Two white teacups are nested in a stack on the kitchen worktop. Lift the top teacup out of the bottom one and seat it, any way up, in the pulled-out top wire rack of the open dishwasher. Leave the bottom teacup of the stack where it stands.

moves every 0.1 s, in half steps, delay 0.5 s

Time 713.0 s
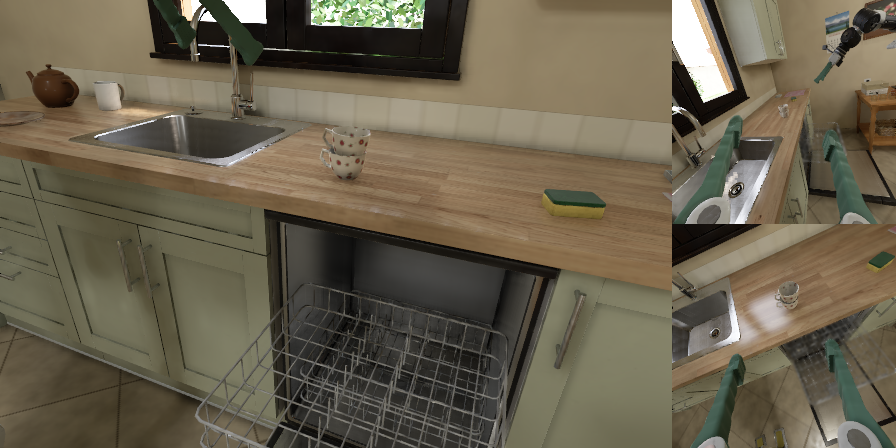C526 R461506417533573560582510443124e437458298 L319496486599507491489537408124e184537480

hold
R507504512
R515510529500502500500
R521514538498506499500e544506550
R522514536497508501500e549516556
R519512534497510501500
R520512532498510499500
R518512531498510499500
R517510533500510500500
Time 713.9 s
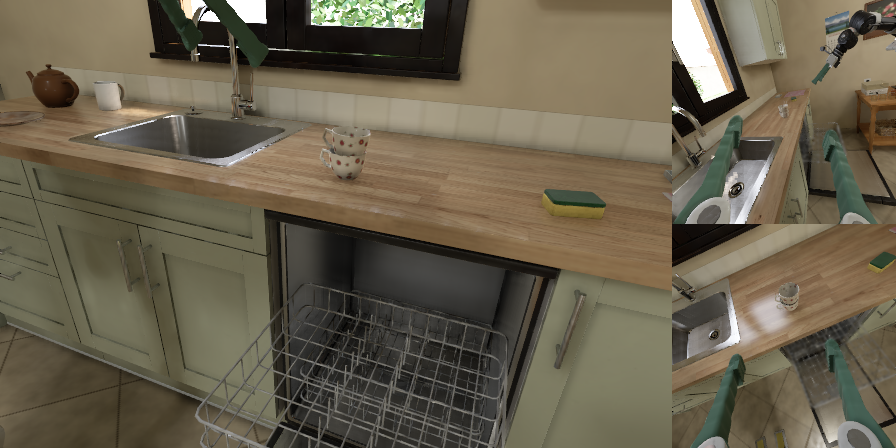C526 R463508420533573559581510442124e440459301 L318496486599507491489537408124e184537480

R518512531498510499500e521494548
R519512529498508499500e514484545
R516512530499508502500e504468538
R516508530500508500500e498458537
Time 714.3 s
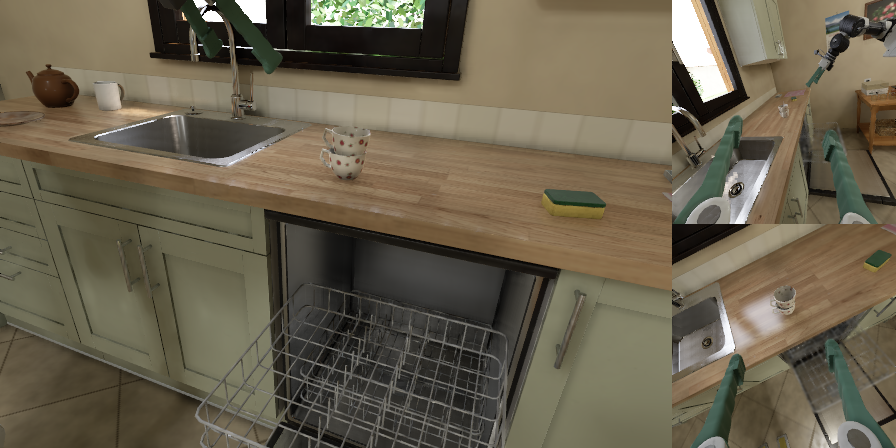C526 R467511428537575555577509437124e449460313 L319496486599507491489537408124e184537480

R515510529498508499500e497458541
R517512533498510499500
R523516541497512501500
R528518549497514501500
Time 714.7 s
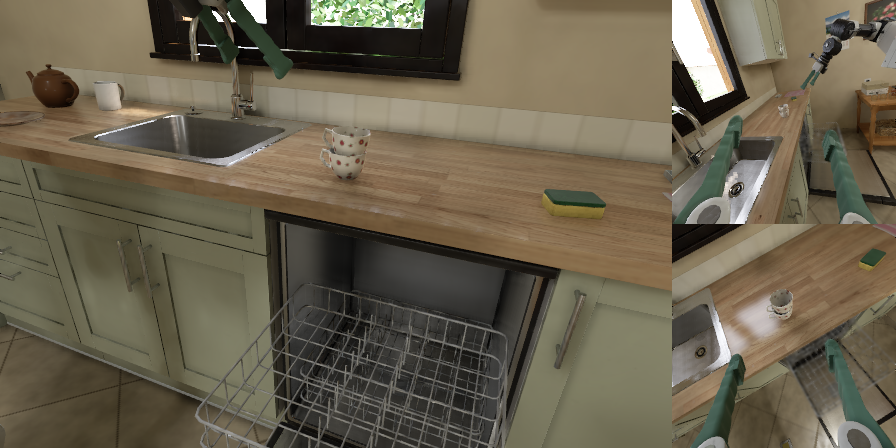C526 R472514435541576551571508431124e453455325 L319496486599507491489537408124e184537480

R529518550497514501500
R532520554497516501500
R536524562497518501500
R540528567497520501500
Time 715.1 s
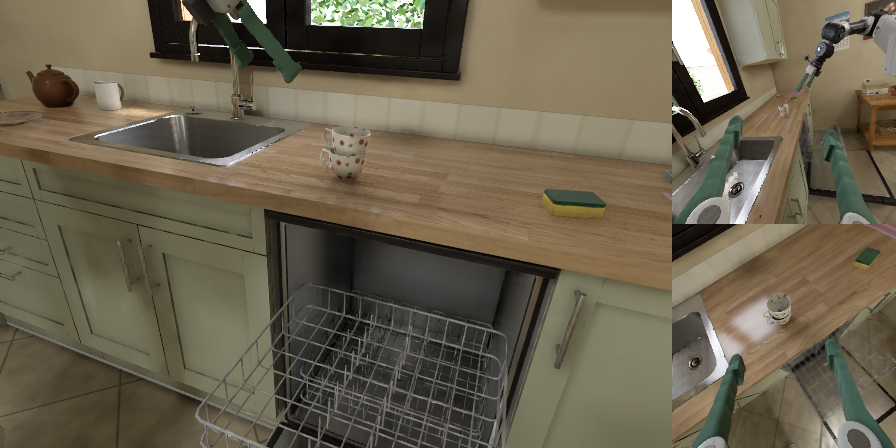C526 R476516443545577546566506425124e452444337 L319496486599507491489537408124e184537480

R547534571497522501500
R552542574496524499500
R554550567496524499500
R554552557497522501500
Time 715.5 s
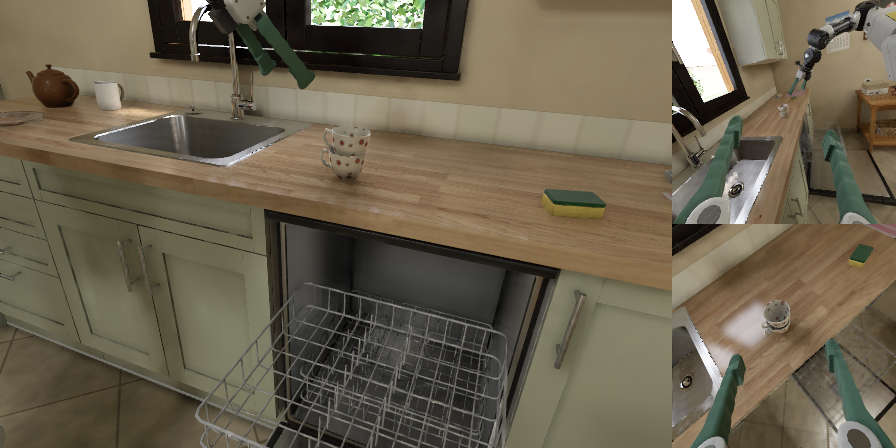C526 R483521456550578537556504417124e450435358 L319496486599507491489537408124e184537480

R544544536498514499500e503544564
R530532517e516544527
R518516502501502498500
hold
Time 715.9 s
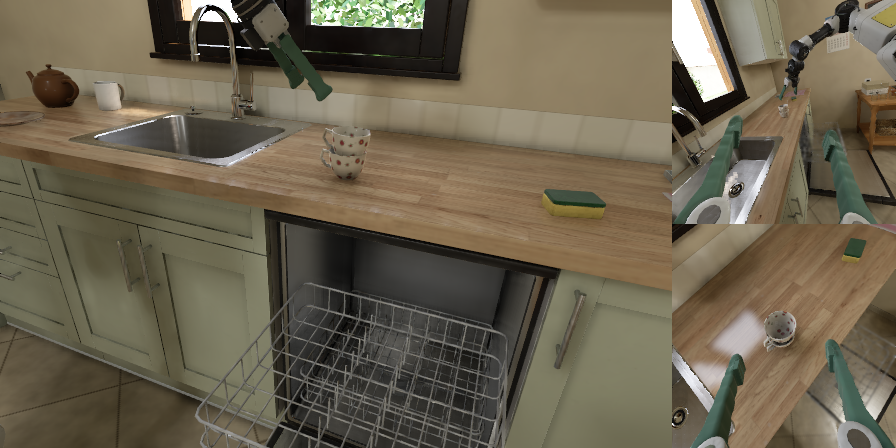C526 R492529470554580526542501409124e446434380 L319496486599507491489537408124e184537480

R500498500
hold
R504502501
R512514503500502500500e511520502
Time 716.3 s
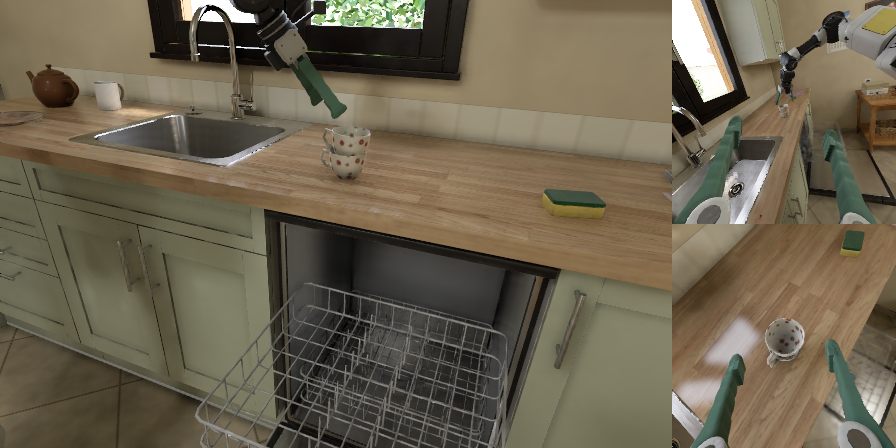C526 R500539477556580520534500406124e447443396 L319496486599507491489537408124e184537480

R522530507500504500500e518540509
R536548511500506500500e522560517
R545558515500506500500e521570523
R544558512500506500500e516564520
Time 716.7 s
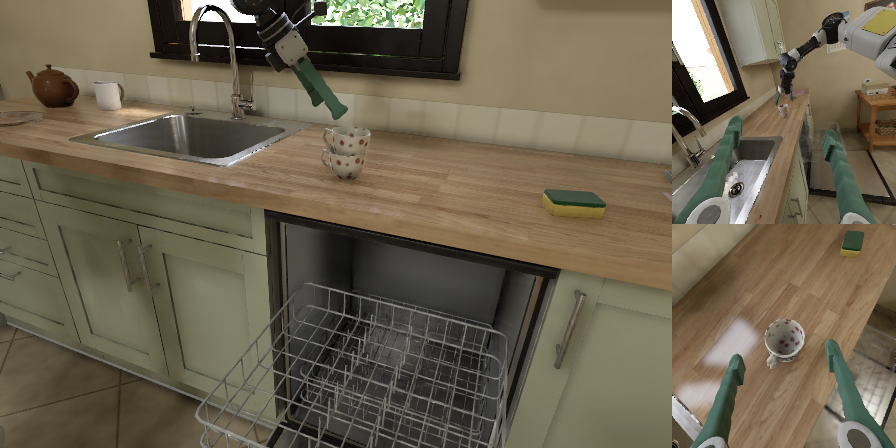C526 R500538477557580520533500406124e447443396 L318496486599507491489537408124e184537480

R537550510501504498475
R526536508
R516524505
R508510503
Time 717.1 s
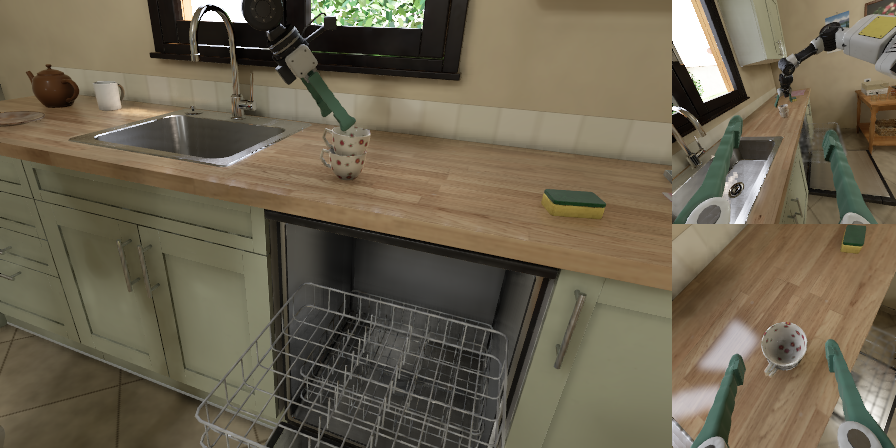C526 R506546479557580518530500405124e450451399 L318496486599507491489537408124e184537480

R503504499
hold
R500500500500500500460
R499500502500500500460
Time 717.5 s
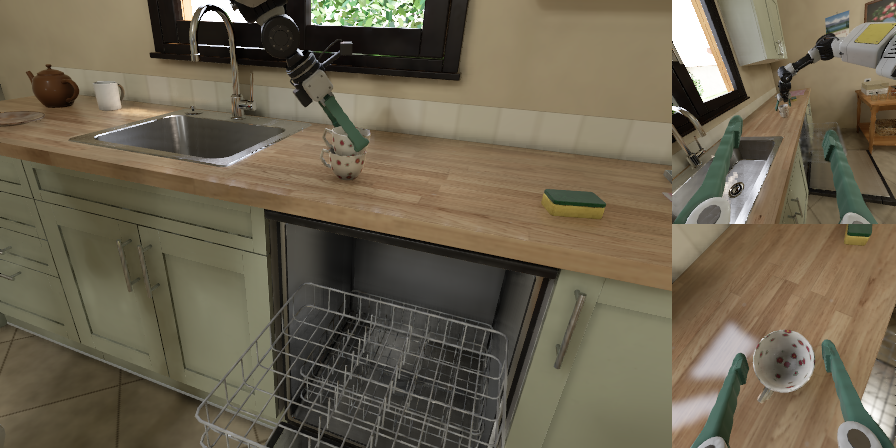C526 R513556481558580516528499404108e451462404 L319496486599507491489537408124e184537480

R500500500500500500460
R500500500500500500460
R500500500500500500460
R500500500500500500490
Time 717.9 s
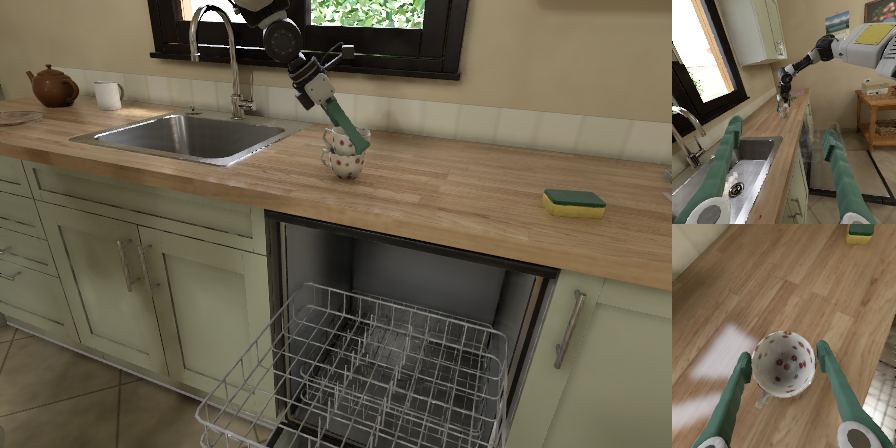C526 R514557481558580517528500404099e452463404 L319496486599507491489537408124e184537480

R500496500500500500490
R500486500500500500490
R500476500
R498466499
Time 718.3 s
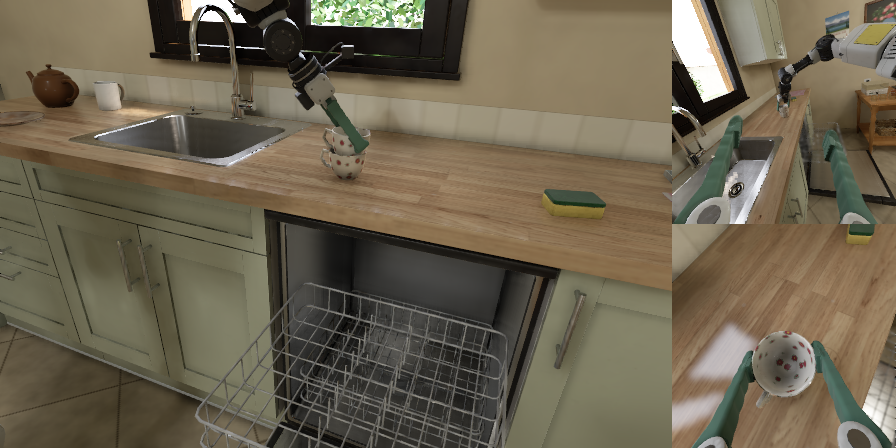C526 R514557481558580517528500404083e452463404 L319496486599507491489537408124e184537480

R500458500
R500462500
R500474500
R499488502
R500496500
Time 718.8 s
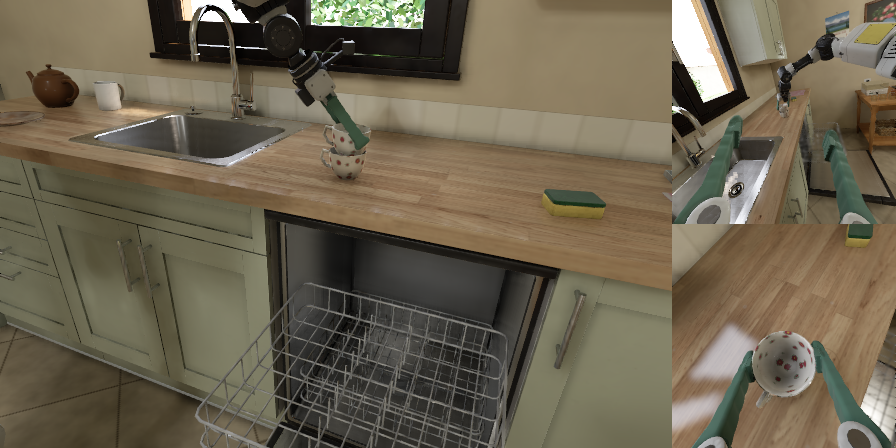C526 R514554481558580517528500404083e451462403 L319496486599507491489537408124e184537480

hold
hold
R489498483
R480498461
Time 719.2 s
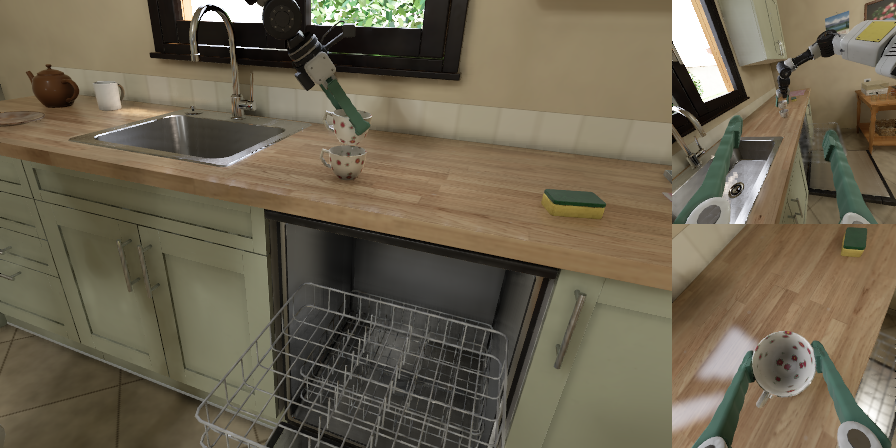C526 R514547481558580517528500404083e451458402 L318496486599507491489537408124e184537480

R472498436
R463498418e529492416
R458498410
R456500407
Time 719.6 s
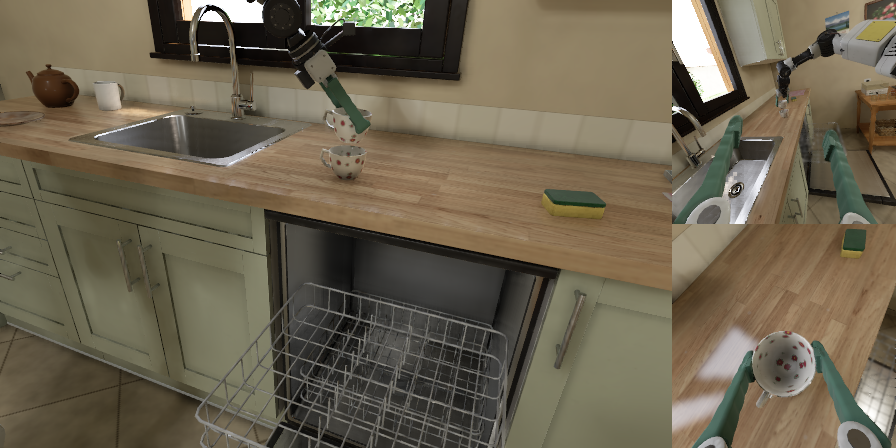C526 R514546480558580517528500404083e451458402 L319496486599507491489537408124e184537480

R457500405
R457502405
R456508407e504488421
R456516407499500502500e497482428
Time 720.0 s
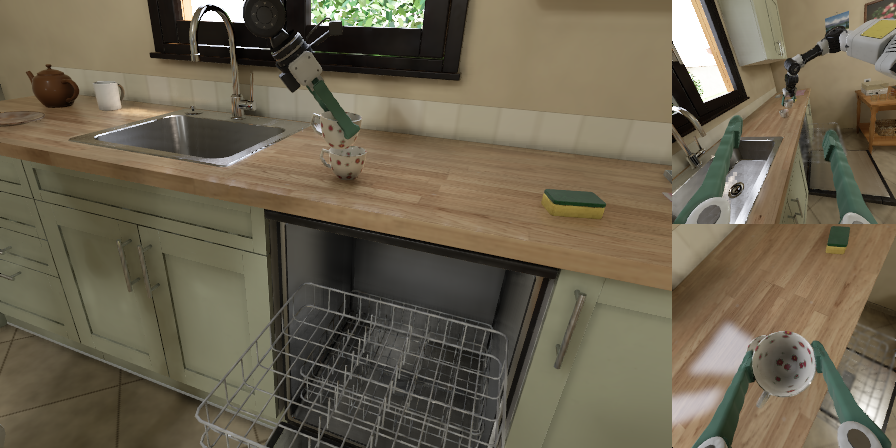C526 R506546463558579517528500404083e457455383 L319496486599507491489537408124e184537480

R458526408e497492431
R460538412497498501500e498504437
R464554419497494501500e503522437
R468568429498490499500e509556434
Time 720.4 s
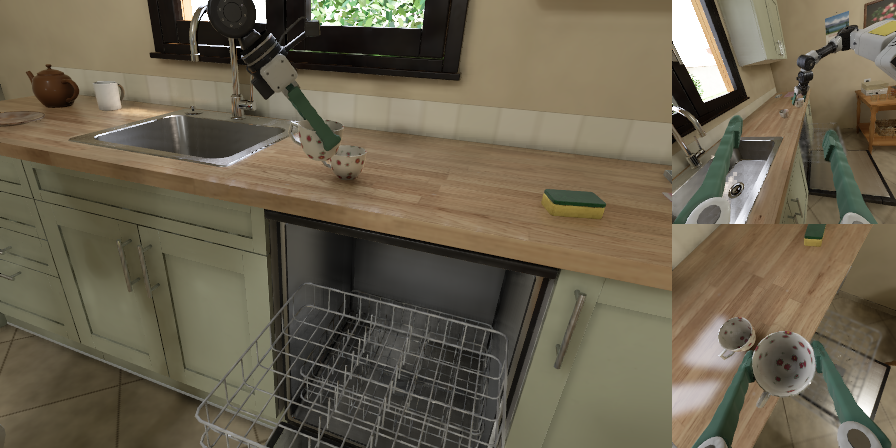C526 R497546445558580518528501404083e460456368 L319496486599507491489537408124e184537480

R472580444498488499500
R479590460498488499500
R486598477498488499500
R490602489500488500500
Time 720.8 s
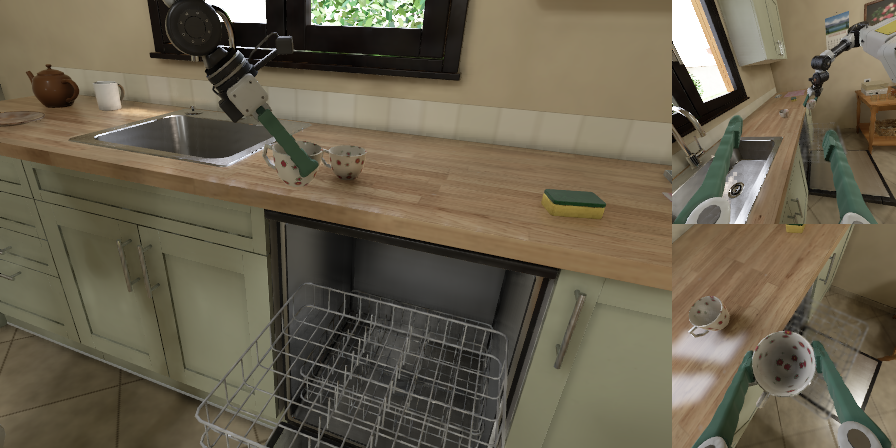C526 R488553426558580519530500405083e460455352 L318496486599507491489537408124e184537480

R493604496501488498500
R493604500501488498500
R494602498501488498500
R496602499503486499500
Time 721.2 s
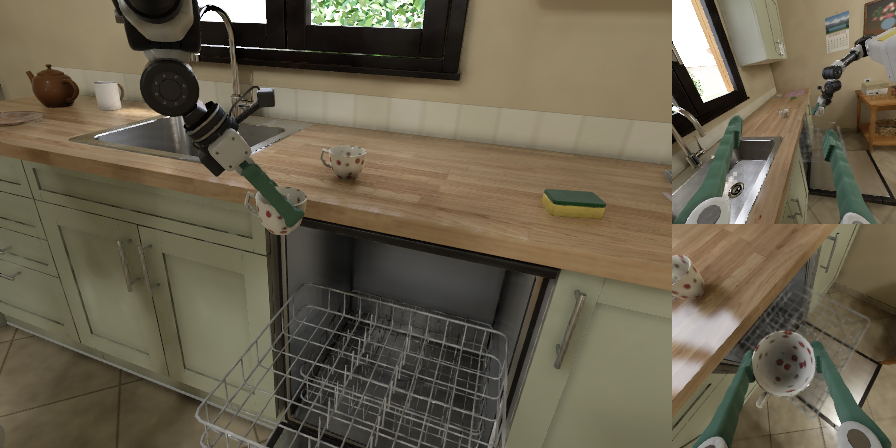C526 R483574414556579523540499408083e462477336 L319496486599507491489537408124e184537480

R497602498501486498500
R497600498501486498500
R497600498502486497500
R499602497502486497500
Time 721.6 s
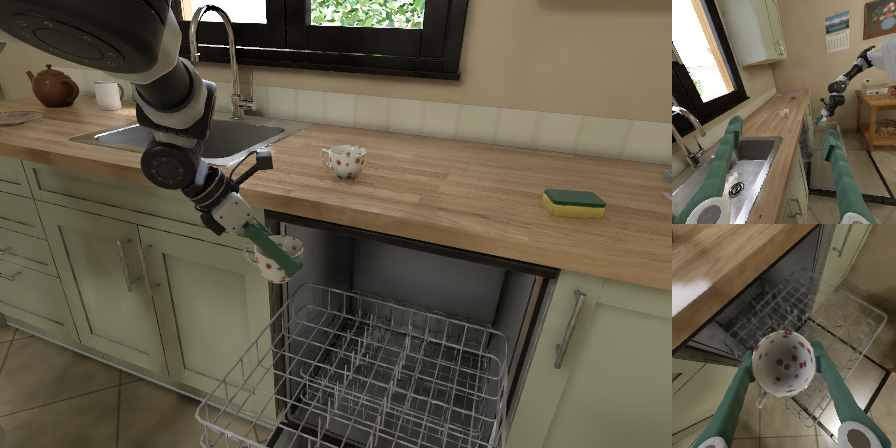C526 R481595413555579527546498411083e462489331 L319496486599507491489537408124e184537480

R499602497502486497500
R500602500501488498500
R500600500501490498500
R500600500503494499500
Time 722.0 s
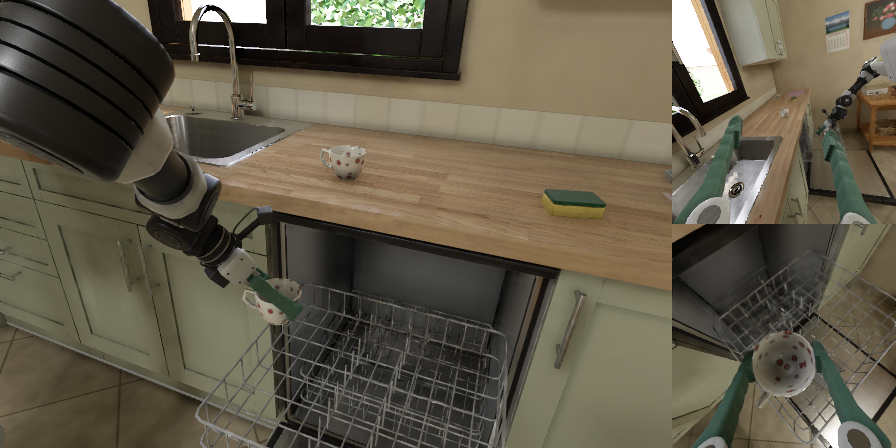C526 R481617412553579532555497417083e458506326 L319496486599507491489537408124e184537480

R502592501503496499500
R502580501
R502560501
R502542501
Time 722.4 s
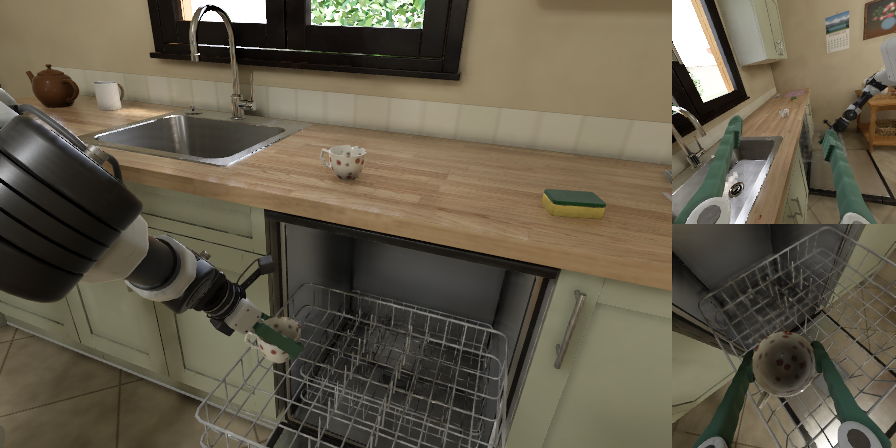C526 R480641412551578537562496422083e450527322 L319496486599507491489537408124e184537480

R502520501
hold
R501500498
hold
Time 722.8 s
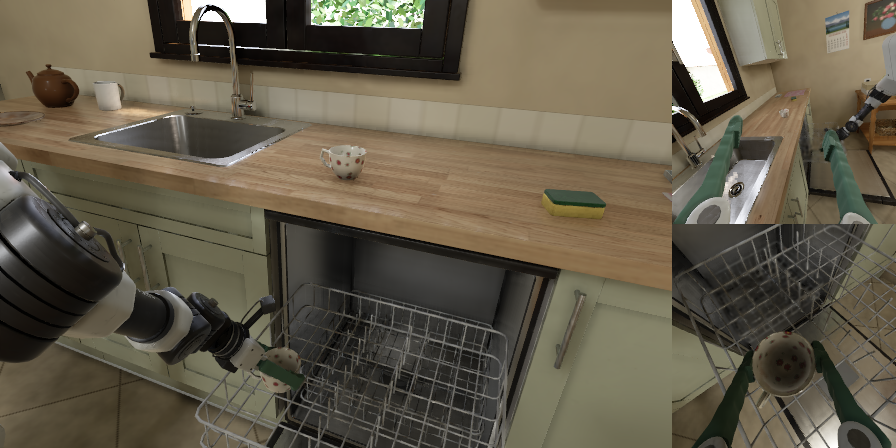C526 R480660412550578539565497424083e441544325 L319496486599507491489537408124e184537480

hold
R502506501
R504512501
R503516499
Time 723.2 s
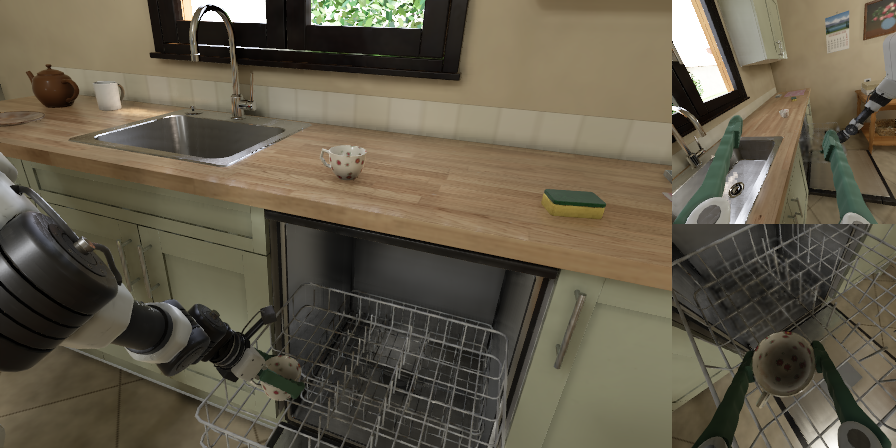C526 R480664412550577539564497424083e438549327 L319496486599507491489537408124e184537480

R502516501500500500529
hold
hold
hold
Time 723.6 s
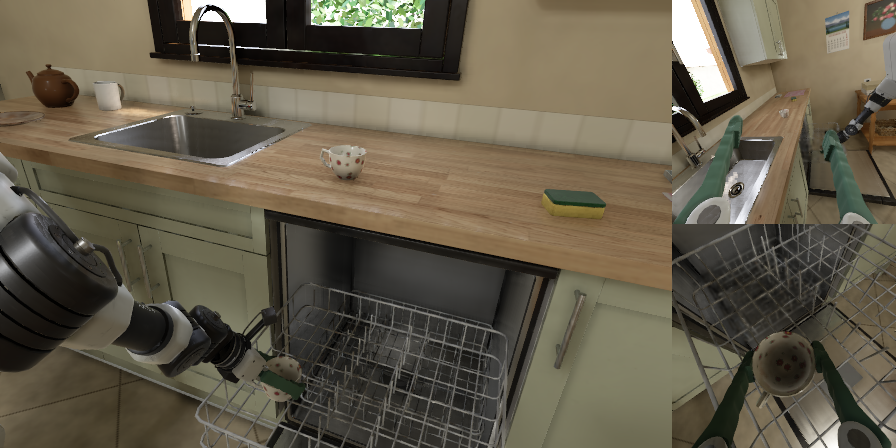C526 R480665412550577539564497424083e438549327 L319496486599507491489537408124e184537480

hold
hold
R499498497
R491488492
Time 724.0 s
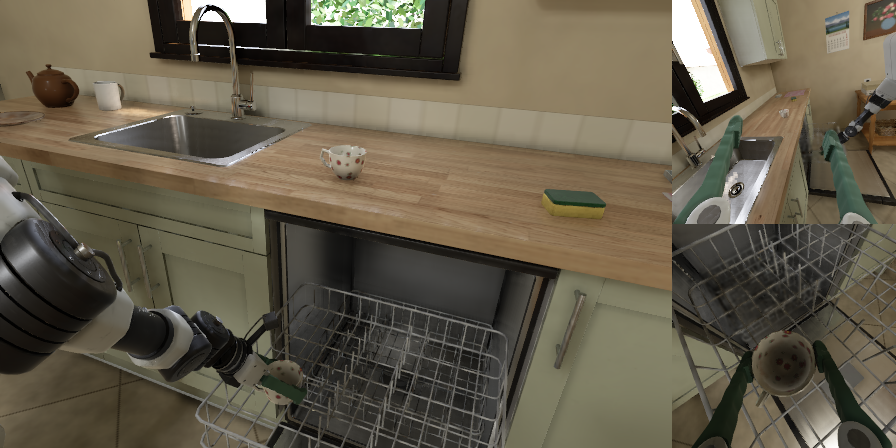C526 R481668412550577539564497424096e437551328 L318496486599507491489537408124e184537480

R483472486
R473452480
R467434474500500500505
R467420474
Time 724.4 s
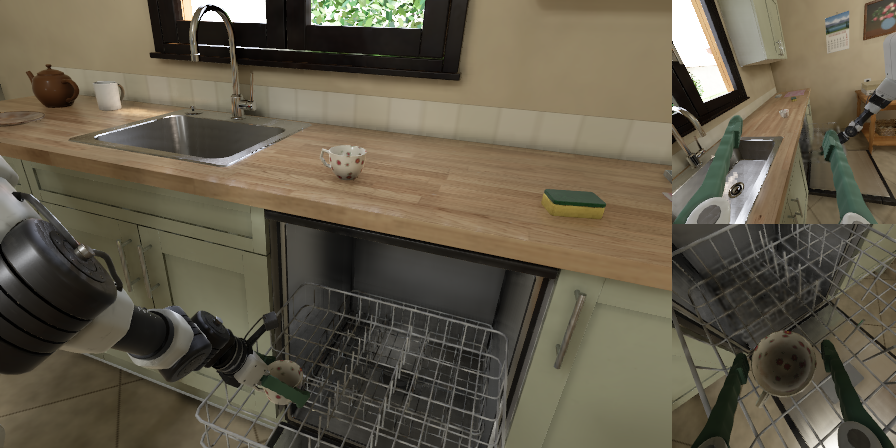C526 R481668412550577539564497424112e437551328 L319496486599507491489537408124e184537480

R473410480500500500512
R480406487
R488412492
R495432497
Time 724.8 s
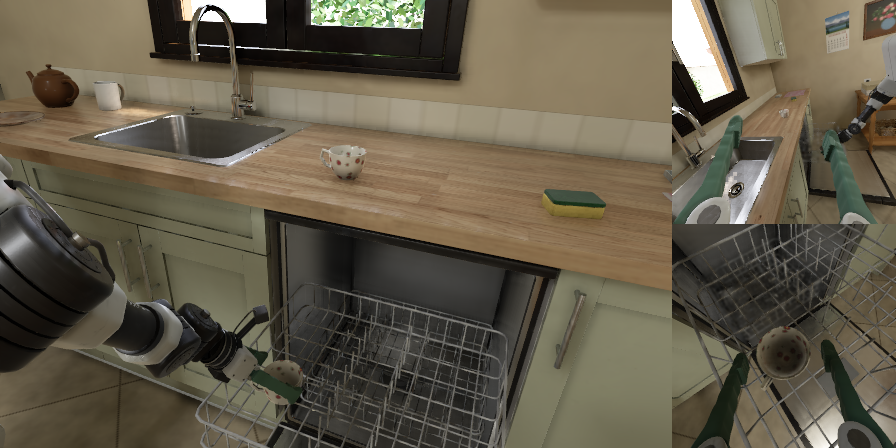C526 R476660408550577539564497424112e439546324 L319496486599507491489537408124e184537480

R497454498
R499476497
hold
hold
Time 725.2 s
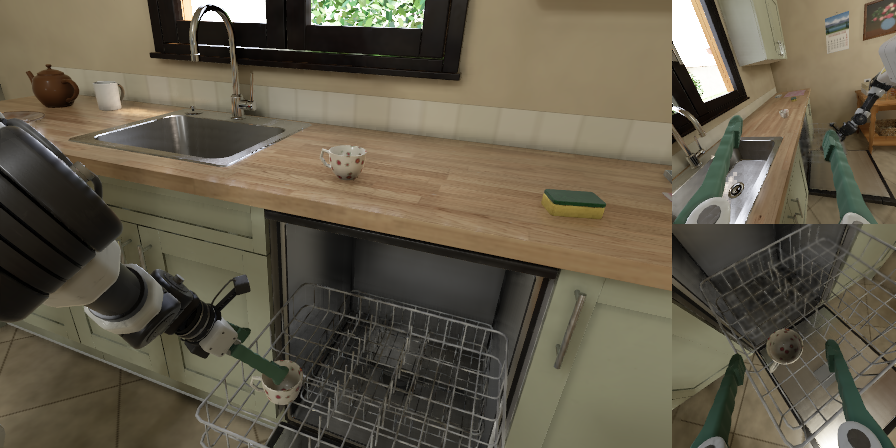C526 R470638404550577539564497424124e450524318 L319496486599507491489537408124e184537480

hold
hold
hold
hold
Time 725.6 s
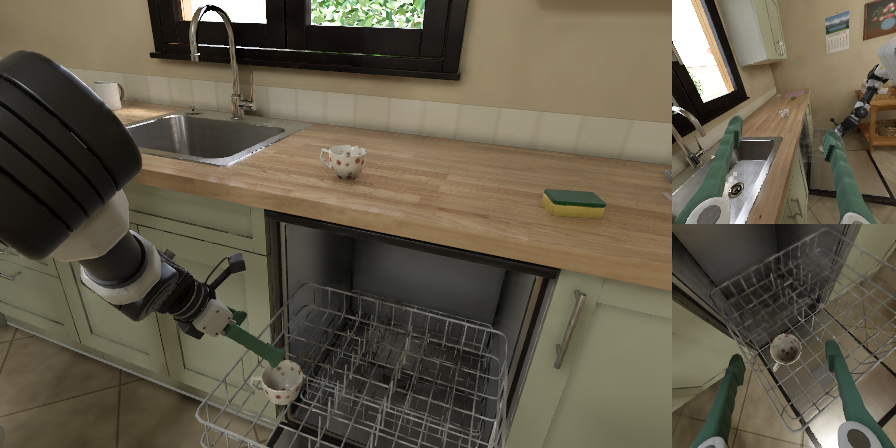C526 R470631404550577539564497424124e453517319 L319496486599507491489537408124e184537480

hold
hold
hold
hold
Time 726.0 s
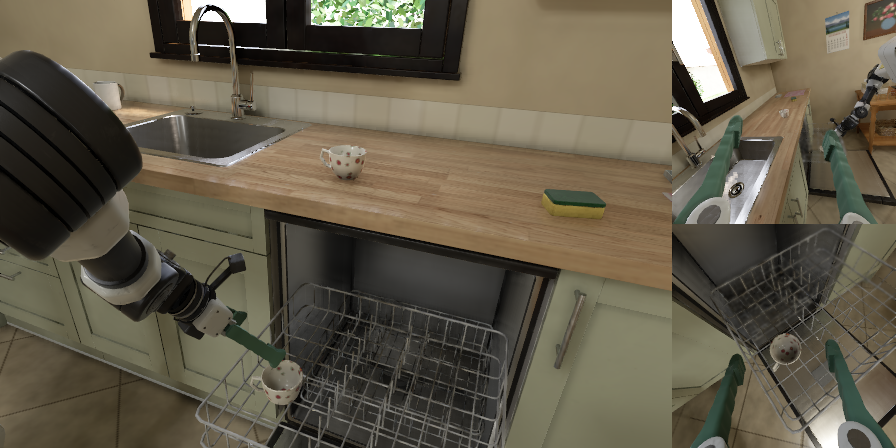C526 R470631404550577539564497424124e453517319 L319496486599507491489537408124e184537480

hold
hold
hold
hold
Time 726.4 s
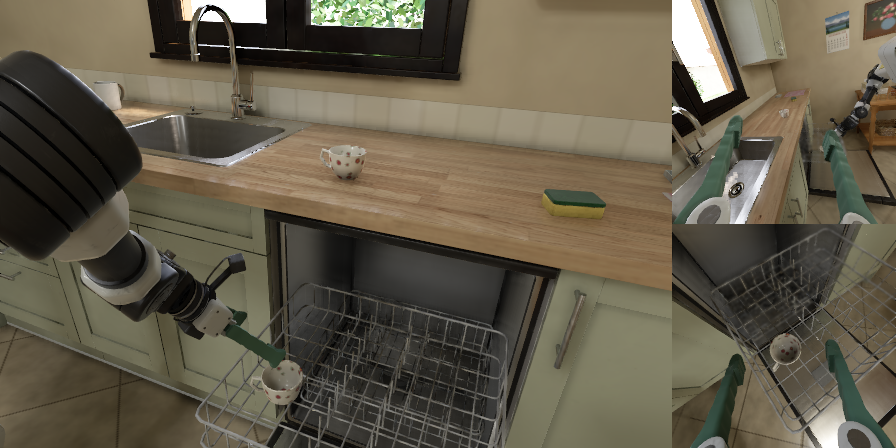C526 R470631404550577539564497424124e453517319 L319496486599507491489537408124e184537480

done
